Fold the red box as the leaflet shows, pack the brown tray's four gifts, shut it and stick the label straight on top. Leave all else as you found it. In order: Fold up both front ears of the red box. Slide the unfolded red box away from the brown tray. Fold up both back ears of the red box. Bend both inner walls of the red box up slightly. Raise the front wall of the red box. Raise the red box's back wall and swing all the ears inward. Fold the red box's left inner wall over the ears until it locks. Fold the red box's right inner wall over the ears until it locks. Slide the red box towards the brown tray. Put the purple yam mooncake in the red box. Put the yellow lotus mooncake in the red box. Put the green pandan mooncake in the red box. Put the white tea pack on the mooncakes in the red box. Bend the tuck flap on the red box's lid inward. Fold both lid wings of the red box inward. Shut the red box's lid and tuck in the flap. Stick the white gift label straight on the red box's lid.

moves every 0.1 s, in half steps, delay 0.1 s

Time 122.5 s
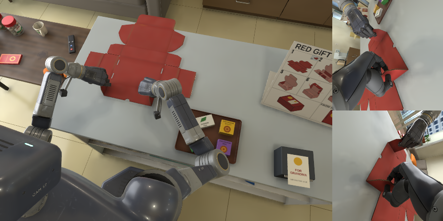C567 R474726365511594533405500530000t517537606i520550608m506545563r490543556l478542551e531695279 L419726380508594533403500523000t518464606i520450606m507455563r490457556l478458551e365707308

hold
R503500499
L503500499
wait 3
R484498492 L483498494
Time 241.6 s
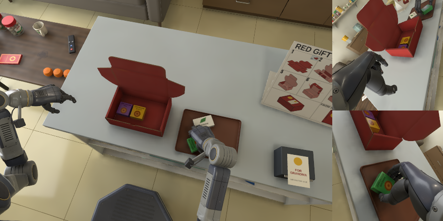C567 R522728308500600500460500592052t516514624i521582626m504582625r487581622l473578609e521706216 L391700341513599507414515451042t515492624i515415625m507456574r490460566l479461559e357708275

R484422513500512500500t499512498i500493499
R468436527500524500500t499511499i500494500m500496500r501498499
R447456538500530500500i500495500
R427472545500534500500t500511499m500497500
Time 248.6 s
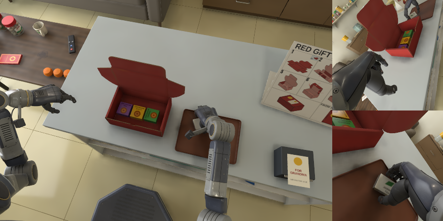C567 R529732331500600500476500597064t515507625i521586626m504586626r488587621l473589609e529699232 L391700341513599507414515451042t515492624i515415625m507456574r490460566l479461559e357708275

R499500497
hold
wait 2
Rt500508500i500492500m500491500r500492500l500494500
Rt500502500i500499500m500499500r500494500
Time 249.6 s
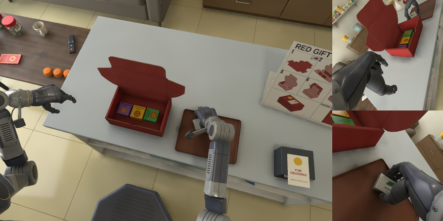C567 R528732331500600500476500597050t515515624i521580625m504581625r488579622l473581609e529700232 L391700341513599507414515451042t515492624i515415625m507456574r490460566l479461559e358708274

Rt500506500i500498500m500500499r500497500l500496500
Rt501514498i500494499m500498499r500499500
Rt501522496i499490499m500496499r500497500
Rt501520496
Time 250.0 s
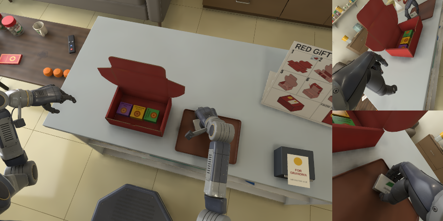C567 R529732331500600500476500597046t516516625i521578625m504578625r487577622l473576609e529699232 L391700341513599507414515451042t515492624i515415625m507456574r490460566l479461559e358708274

Ri500489498m500493499l500498500
Rt500516497m500494499
R499484497t499514498i500491499
R499460497t499513498i500492499m500496499
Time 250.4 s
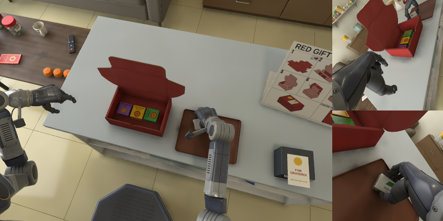C567 R529732331500600500476500597044t516518624i521577625m504577625r487577622l473575609e529700232 L391700341513599507414515451042t515492624i515415625m507456574r490460566l479461559e358708274

R497432497500502500500t499512498i500493499
R489414494500504500500t499511498i500494499
R479414488500512500500t499510499m500497500
R467428479500524500500i500495500e511490504
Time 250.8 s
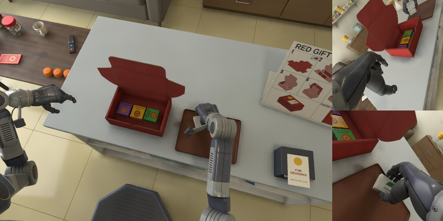C567 R527717330500600500479500598045t515517624i521577625m504577625r487576622l473574609e533696234 L391700341513599507414515451042t515492624i515415625m507456574r490460566l479461559e358708274

R461446474500532500500
R459464472500536500500
R452478473499536502500t499509498m500498499r500498499
R442484478499536502500i500496499
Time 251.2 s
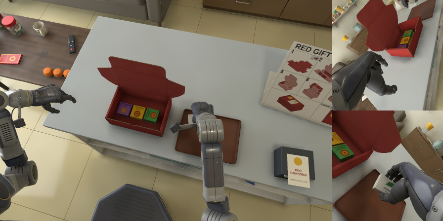C567 R519707325501600500503500600045t515516625i521577626m504577625r487576622l473574609e531697234 L391700341513599507414515451042t515492624i515415625m507456574r490460566l479461559e357708275

R426490491500530500500t499508499
R407496509500520500500t500509499r501499500
R396498525500510500500t500512499i500494500e483488566
R395500533500506500500t500514498i500494499m500497500e482482575
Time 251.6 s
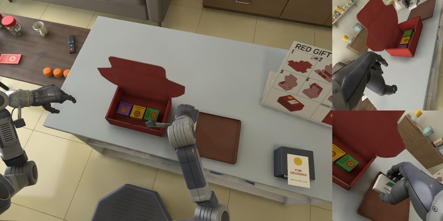C567 R504705324500600500522500598045t515516624i521577625m504577625r487577621l473574609e527698241 L391700341513599507414515451042t515492624i515415625m507456574r490460566l479461559e357708275

R398502536500504500500e472482579
R398504538500504500500t500512498e464482578
R400504539t500511498e458478576
R401504541502502501500e451476573
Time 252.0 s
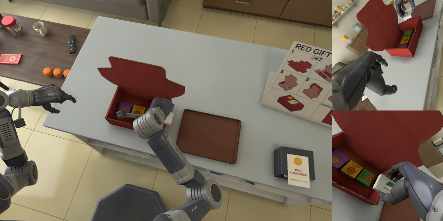C567 R482706332500600499526500597045t515517624i521577625m504577625r488577622l473574609e521694257 L391700341513599507414515451042t515492624i515415625m507456574r490460566l479461559e357708275

R408518540e450484558
R422544537e452496535
R443566525e463510512
R472576513e478522490
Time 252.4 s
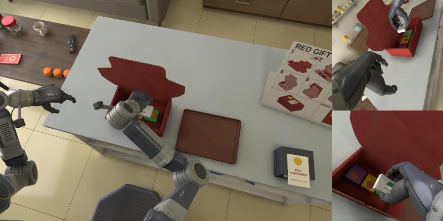C567 R462711341501600500527500596045t515517624i521577625m504577625r488577622l473574609e511691270 L391700341513599507414515451042t515492624i515415625m507456574r490460566l479461559e357708275

R490568503e490522481
R500546500
R503524499
hold
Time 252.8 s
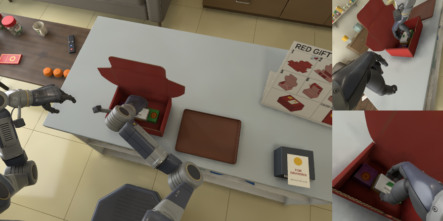C567 R457725343501600500526500596045t515517624i521577625m504577625r488577622l473574609e508695268 L391700341513599507414515451042t515492624i515415625m507456574r490460566l479461559e357708275

R501500496
hold
hold
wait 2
R503500499
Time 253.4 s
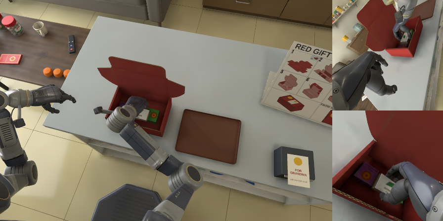C567 R458726343500600500526500596045t515517624i521577625m504577625r488577622l473574609e508695267 L391700341513599507414515451042t515492624i515415625m507456574r490460566l479461559e357708274

hold
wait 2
Rt501506500i500497500m500498500r500499500
Rt501500500i500499500m500499500r500499500
Rt500499500i500501500m500502500r500502500l500502500
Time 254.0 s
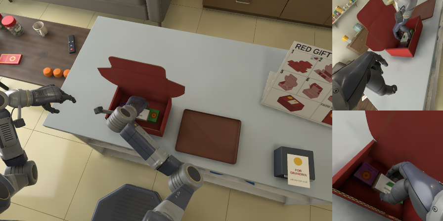C567 R458726343500600500526500596045t515516624i521577625m504577625r488577622l473574609e508695267 L391700341513599507414515451042t515492624i515415625m507456574r490460566l479461559e357708275

Rt499498500i500503500m500503500r500503500l500503500
Rt499497500i500504500m500504500r500505500l500505500
Rt500492500i500508500m500507500r500508500l500511500
Rt500493500i500506500l500511500
